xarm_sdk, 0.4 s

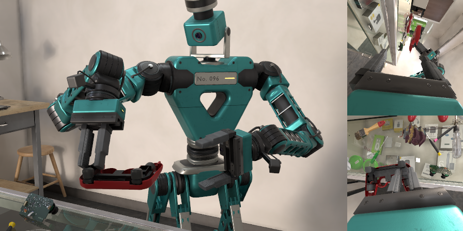R 522 -468 123, 48 -23 -85, -52 -85 -6, 22. L 490 -216 83, 19 -97 -17, 12 -15 98, 94. Camera 1220 -550 331, -93 33 -17, 33 94 1
right.set_servo_cartesian([522.2, -468.5, 122.8, -176.2, -32.1, -33.2])
right.set_gripper_position(196)
left.set_servo_cartesian([490.1, -215.7, 83.1, 99.6, 4.8, 12.1])
left.set_gripper_position(849)

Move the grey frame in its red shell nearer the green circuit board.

right.set_servo_cartesian([543.6, -518.8, 89.1, -179.9, -37.5, -45.8])
right.set_gripper_position(1)
left.set_servo_cartesian([490.1, -216.2, 83.3, 99.5, 4.8, 12.0])
